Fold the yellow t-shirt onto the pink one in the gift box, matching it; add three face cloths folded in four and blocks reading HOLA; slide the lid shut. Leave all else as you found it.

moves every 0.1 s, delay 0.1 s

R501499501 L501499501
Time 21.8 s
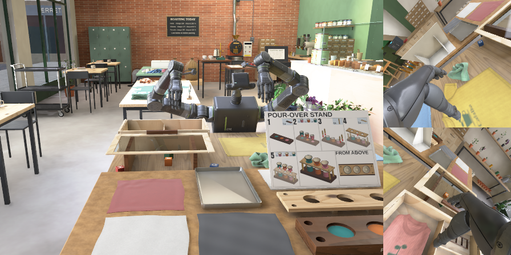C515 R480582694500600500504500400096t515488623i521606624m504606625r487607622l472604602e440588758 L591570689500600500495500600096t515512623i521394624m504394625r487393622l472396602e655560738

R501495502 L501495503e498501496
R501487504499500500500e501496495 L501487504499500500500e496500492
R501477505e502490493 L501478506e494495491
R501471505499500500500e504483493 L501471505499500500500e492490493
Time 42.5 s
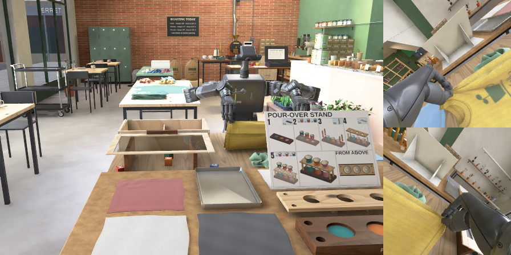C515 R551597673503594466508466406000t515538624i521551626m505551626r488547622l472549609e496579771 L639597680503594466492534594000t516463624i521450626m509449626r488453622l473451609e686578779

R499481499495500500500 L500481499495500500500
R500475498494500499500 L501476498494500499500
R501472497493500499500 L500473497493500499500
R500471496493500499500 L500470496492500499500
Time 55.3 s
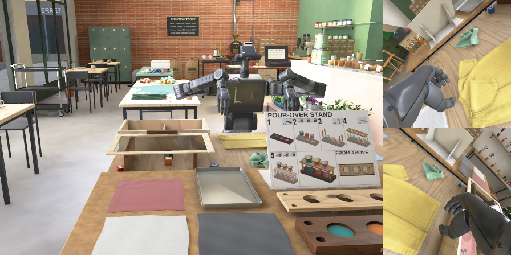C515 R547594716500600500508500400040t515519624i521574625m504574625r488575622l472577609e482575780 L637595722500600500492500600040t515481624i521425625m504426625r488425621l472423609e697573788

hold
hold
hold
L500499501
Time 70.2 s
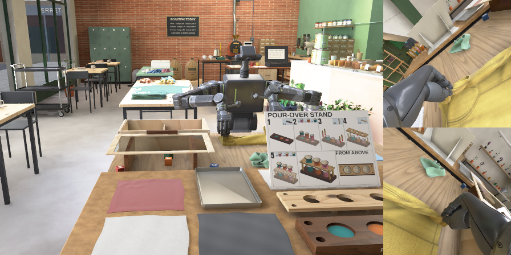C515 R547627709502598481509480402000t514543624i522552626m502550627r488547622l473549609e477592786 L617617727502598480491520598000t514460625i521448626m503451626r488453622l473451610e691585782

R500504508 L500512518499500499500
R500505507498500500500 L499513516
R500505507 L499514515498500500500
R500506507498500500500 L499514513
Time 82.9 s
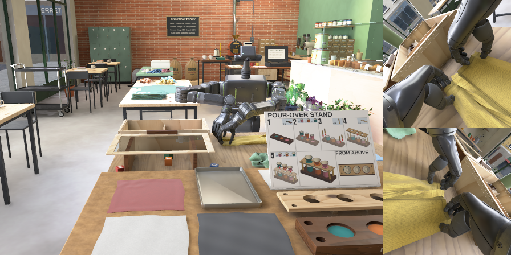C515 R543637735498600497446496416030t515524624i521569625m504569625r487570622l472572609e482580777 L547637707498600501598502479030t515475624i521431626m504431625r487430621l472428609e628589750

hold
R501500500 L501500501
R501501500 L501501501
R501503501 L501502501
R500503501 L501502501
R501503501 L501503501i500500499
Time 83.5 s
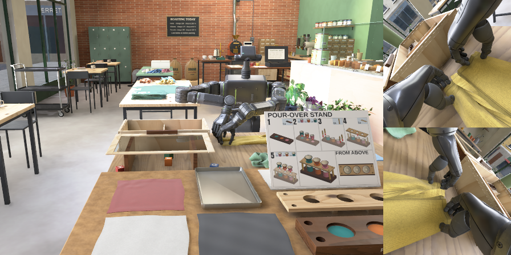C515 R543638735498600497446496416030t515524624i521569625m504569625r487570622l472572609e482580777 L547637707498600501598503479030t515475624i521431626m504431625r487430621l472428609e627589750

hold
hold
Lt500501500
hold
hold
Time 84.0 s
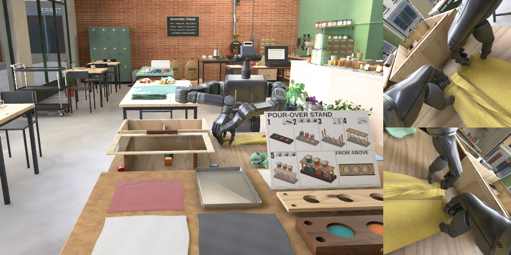C515 R543638735498600497446496416030t515524624i521569625m504569625r487570622l472572609e482581777 L547638707498600500598502479030t515476624i521431625m504431625r487430621l472429609e627590751

Rt500504500i500496500m500495500r500494500l500495500 Lt500496500i500503500m500504500r500505500l500505500
hold
Rr500494500l500495500 Lm500504500r500505500l500505500
R500502501t500504500i500496500m500495500r500494500l500494500 Lt500496500i500503500m500504500r500505500l500505500
Rt500504500i500496500r500494500l500494500 Lt500496500i500503500m500504500r500505500l500505500
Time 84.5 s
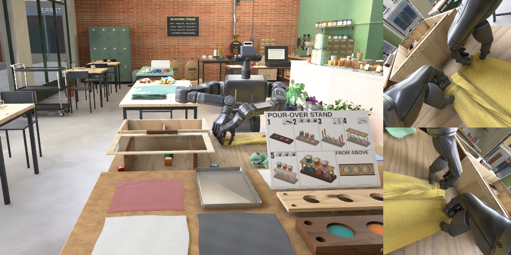C515 R544638735498600497446496416023t515527624i521566625m504565625r487563622l472566609e482581777 L547637707498600500598502479024t515474624i521434625m504436625r487436622l472434609e627590751

Rt500504500i500496500m500495500r500494500l501494500 Lt500495500i500503500m500504500r500505500l500505500
Rt500505500i500496500m500495500r500494499l501494500 Lt500495500i500504500m500504500r500505500l500505500
Rt500505500i500496500m500495500r500494500l500494500 Lt500495500m500504500r500505500l500505500
Rt500505500i500495500m500495500r500494500l500495500 Lt500494500i500504500m500504500r500505500l500505500
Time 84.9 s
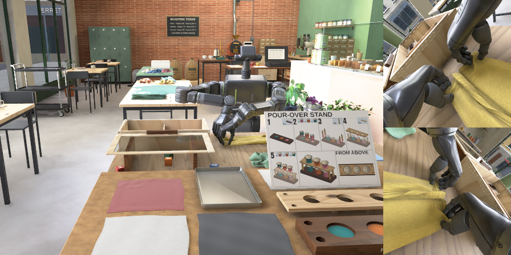C515 R543638735498600497446496416013t515532625i521561625m504560625r487555622l472558609e482581777 L547637707498600500598502479016t515470625i521437625m504440625r487443622l472441609e627590751

Rt500505500i500495500m500495500r500495500l500494500 Lt500494500i500504500m500505500r500505500l500505500
Rt500506500i500495500m500495500r500494500l500494500 Lt500494499i500504500m500505500r500505500l500505500
R501502502t500506500i500495500m500494500r500495500l500494500 Lt500493499i500504500m500505500r500505500l501505500
Rt500506500i500494500m500494500 Lt500493500i500505500m500505500r500505500l501505500
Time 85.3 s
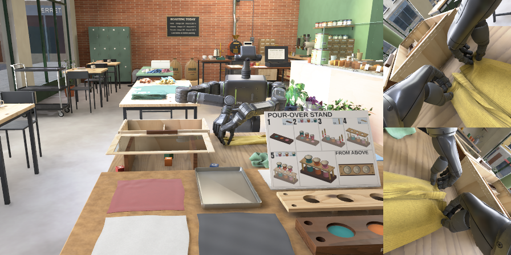C515 R543638735498600496446496416004t515537625i521557626m504555626r487549622l472551610e482581777 L547637707498600501598502479008t515466625i521441625m504445625r487449622l472447609e627590751

R501502502t500507500i500494500m500494500 Li500505500m500505500r500504500l500504500
Rt500508499i500493499m500498499 Lt500499500i500506500m500506500r500503500l500503500
Rt500509499i500492498 Li500507500m501506499
Rt501513496i500491497m501494498 Li500507499
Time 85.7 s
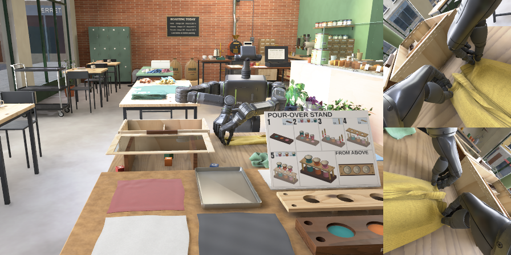C515 R543637735498600496446496416000t515539626i521553627m503553626r487547622l472549609e482580777 L546637707497600501598503478003t515465626i522445626m503449627r487453622l472451609e627590751

Rt503529487i499483493m501490496 L502503500i499508498
Rt505545476i497474488m502484494 Lt501486496i499507497m500504498
Rt506548473i495473486m501484492 L503502500t503470488i498514493m500508495
Ri492475487m502486493 Lt506456478i498521489m501512493
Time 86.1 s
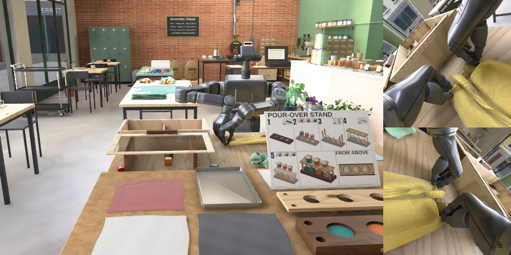C515 R543638735498600497446496416000t515543625i523553626m503549626r487547622l472549609e482581777 L547637707497600501598503478000t514464625i521448626m503450626r487453622l472451609e627590751

Ri495473486m503488493 Lt507455474i498523488m502514492
Rm501486492 L502503500i498524488
hold
Ri495471485
R501502501 Lt507457475
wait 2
Lt507455475i497526487m502515492
hold
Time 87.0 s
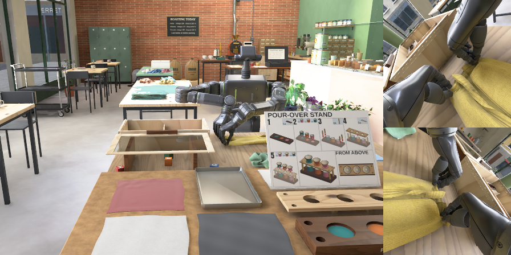C515 R543637735498600497446496416000t515544625i523553627m505550626r487547622l472549609e482580777 L547637707497600501598503478000t515463625i521447626m503450626r487453622l472451609e627590751

hold
Lt506455474m501516491
hold
L502503501i496527487
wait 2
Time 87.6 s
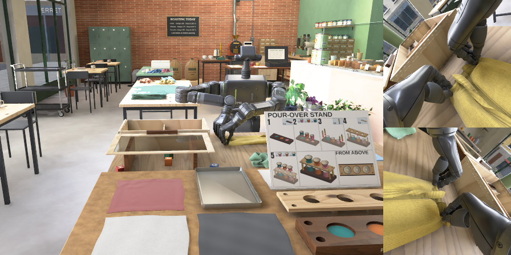C515 R543637735498600497446496416000t515544625i523553627m505549626r487547622l472549609e482580777 L547637707497600501598503479000t515462625i522448626m504449627r487453622l472451609e627590750

Lt506454474
hold
hold
hold
Li496527486
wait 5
R500497501 L502499500
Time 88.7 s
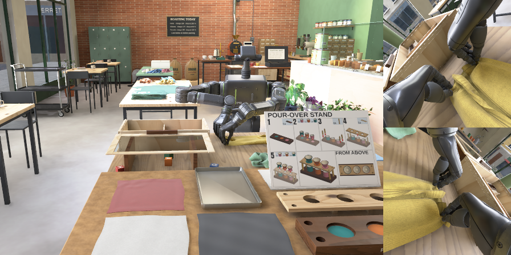C515 R544637735498600497446496416000t515544625i523554627m505549626r487547622l472549609e482580777 L547637707497600501598503478000t515461625i522447626m504450627r487453622l472451609e627590750

R501492501501499500500 L503494500
R502485501500498499500 L504486499500500501500e504489498
R503479502500497499500 L505480500e506485497
R505475503500497500500 L507475501
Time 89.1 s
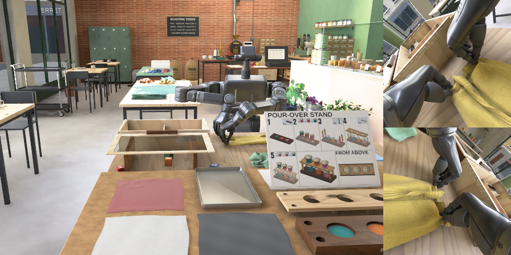C515 R544633735499600497448497414000t515544625i523554627m505549626r487547622l472549609e481578777 L547633706497600501598503478000t515461625i522447626m504450627r487453622l472451609e629586750

R507474502500497500500 L508474502500500501500
R510474501500497500500 L511474502
R512475501500496500500 L512475502501499501500
R514476502500496500500 L514476502501499501500
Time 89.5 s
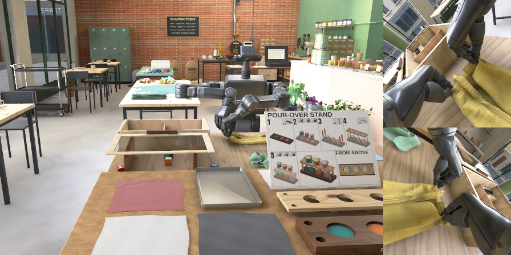C515 R547623736499600497452497412000t515544625i523554627m505549626r487547622l472549609e483573777 L551623707496600501598504479000t515461625i522447626m504450627r487453622l472451609e634582749

R515477502500497500500e510481495 L515477502
R516478502500497500500e511475496 L517478503500500501500
R518478503500497500500e513478495 L518479503500499501500
R519480503500497500500e515483494 L519479503
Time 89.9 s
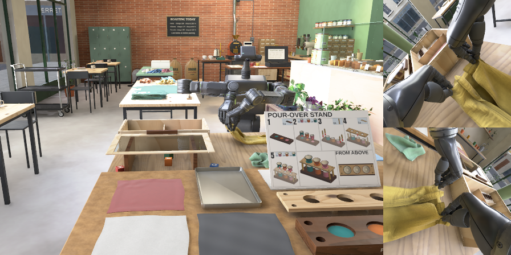C515 R554614737499600497457497410000t515544625i523554627m505549626r487547622l472549609e487565775 L558614707494600501598506480000t515461625i522447626m504450627r487453622l472451609e641578748

R520482503500497500500e517482494 L520481503500500501500
R521483502500497500500e517476496 L521483502501500501500
R522483502500497500500 L522484502
R522484503500497500500 L523485503500499501500
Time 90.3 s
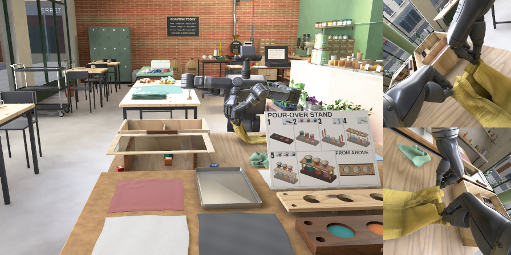C515 R561608737499600497460497409000t515544625i523554627m505549626r487547622l472549609e493556773 L565608708493600502598507480000t515461625i522447626m504450627r487453622l472451609e649576748

R523485503500497500500 L524486503
R524487503500497500500 L524487503500499501500
R525488503500497500500e520479498 L524488503
R524490504500497500500e520479499 L525490503501500501500
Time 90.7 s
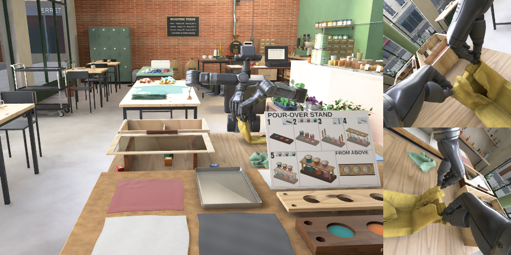C515 R571602738499600497464497407000t515544625i523554627m505549626r487547622l472549609e501552771 L575603709492600501598508482000t515461625i522447626m504450627r487453622l472451609e658575749

R524490504500497500500 L526490503
R525492504500497500500 L526491504
R525493503500497500500 L525493504500499501500
R523495503500497500500 L523495503
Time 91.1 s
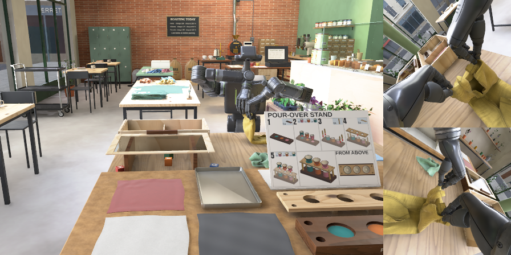C515 R580600739499600497467497406000t515544625i523554627m505549626r487547622l472549609e510547769 L584600710491600502598509482000t515461625i522447626m504450627r487453622l472451609e666575751

R521496503 L520496502
R516497502499498499500 L515498502
R510498502 L511498502
R505498501500499500500
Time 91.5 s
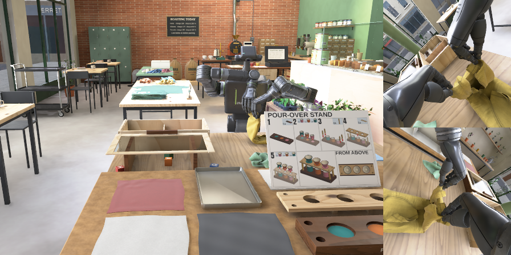C515 R587599740499600497470497405000t515544625i523554627m505549626r487547622l472549609e516546768 L591599710490600502598510482000t515461625i522447626m504450627r487453622l472451609e672576753

R501499501
hold
hold
hold
hold
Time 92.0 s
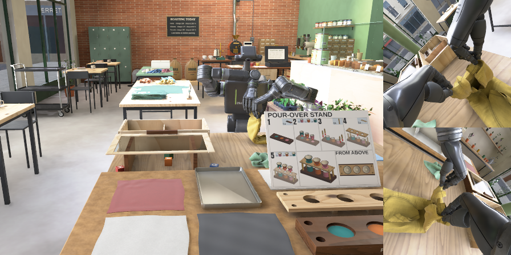C515 R587599740499600497470497405000t515544625i523554627m505549626r487547622l472549609e516546768 L591599711490600502598510482000t515461625i522447626m504450627r487453622l472451609e672576753

R498499502 L498499501
hold
R498499501
hold
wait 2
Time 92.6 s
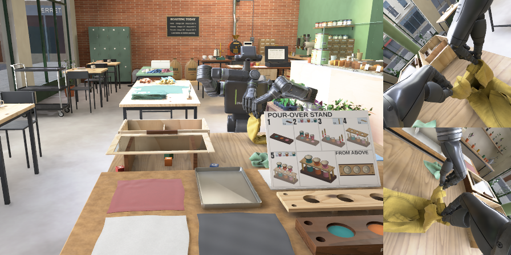C515 R587599740499600497470497405000t515544625i523554627m505549626r487547622l472549609e516546768 L591599711490600502598510482000t515461625i522447626m504450627r487453622l472451609e672576753

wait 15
R503497502 L503498502
R508496503500499500500 L508496502
R514494504499497500500 L514494502e511497505
R519494505499496500500 L518493502500499501500e513496505
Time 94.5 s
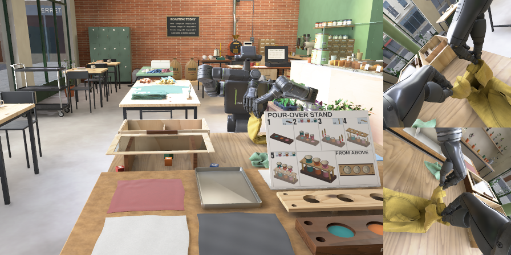C515 R590598740499600497471497404000t515544625i523554627m505549626r487547622l472549609e518546768 L594598711490600502598510482000t515461625i522447626m504450627r487453622l472451609e674575753

R521495505499496500500 L520494502
R522497505500497500500 L522496502
R522498504500497499500 L522498502
R522499504500497499500 L521500502500499500500
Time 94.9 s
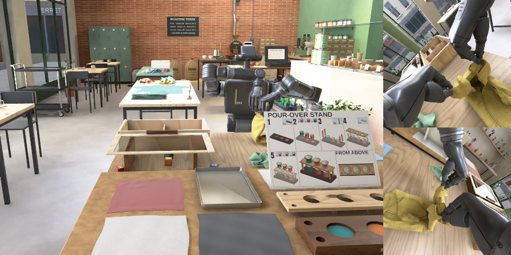C515 R600597742499600497476496403000t515544625i523553627m505549626r487547622l472549609e526545767 L603597711489599501598511483000t515461625i522447626m504450627r487453622l472451609e680575756

R521502504500497500500 L521503503500499501500
R521505505500497500500 L521505503
R521509504500497500500 L521508503501500501500
R521511504500497499500 L521510503501499501500
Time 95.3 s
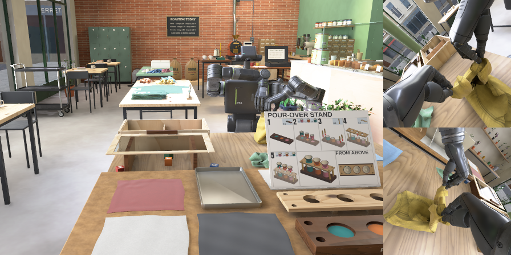C515 R608600743499600497480497402000t515545625i523553627m505549626r487547622l472549609e533546766 L612600712488599502598512484000t515461625i522447626m504450627r487453622l472451609e687578759

R520513504500497499500 L520513503
R519513504 L519513503500499501500e516507511
R518513503499498500500 L518514503500500501500e515507511
R517513503499497500500 L518513502500499501500e514506510
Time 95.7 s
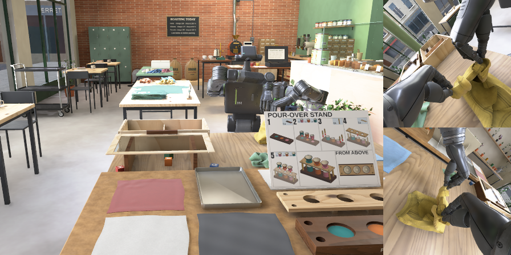C515 R616605744499600496484496401000t515545625i523553627m505549626r487547622l472549609e541548765 L620605713486599502598514485000t515461625i522447626m504450627r487453622l472451609e693581764

R517514503500497500500 L516515502
R516515503500498500500 L515514502500499501500
R515517503500498500500 L515516502
R515518503500497500500 L515517502
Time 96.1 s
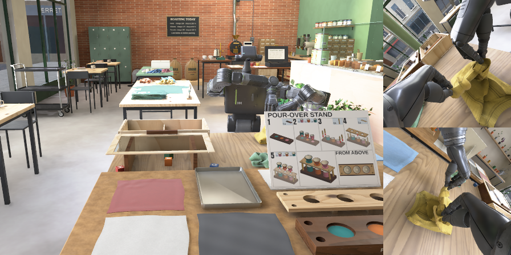C515 R623612745499600497487497401000t515545625i523553627m505549626r487547622l472549609e547552765 L626612713485599502598515487000t515461625i522447626m504450627r487453622l472451609e698584767

R514518502500497499500e513519496 L514518502
R513518502e512524495 L513519502500499500500
R512519503500498500500e513523496 L512519502500499501500
R512519502499497500500e511525496 L512519502
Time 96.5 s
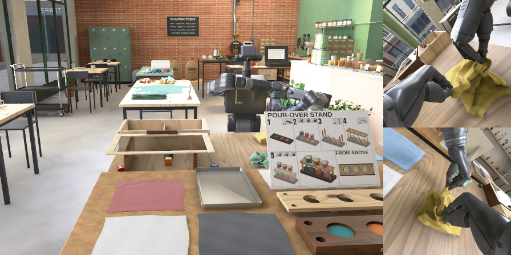C515 R628620745499600497490497401000t515545625i523553627m505549626r487547622l472549609e552559763 L631620714484599502598516487000t515461625i522447626m504450627r487453622l472451609e701588771

R511519502e510528496 L512519502
R510519502500498499500e510529497 L511518502500500501500
R509518502500498500500e509529498 L509518502
R507516501e507523499 L508515502
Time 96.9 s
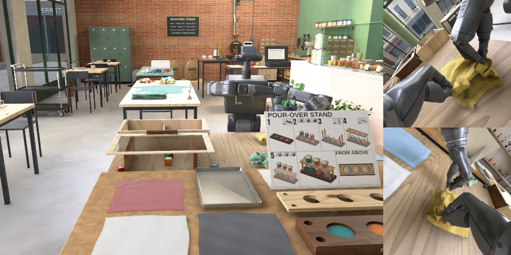C515 R633627746500600496493496400000t515545625i523553627m505549626r487547622l472549609e556570762 L636628714483598502598517487000t515461625i522447626m504450627r487453622l472451609e703591773

R505512502500499500500 L505513501
R503508502 L503508501
R502503501 L501504501
R500501501
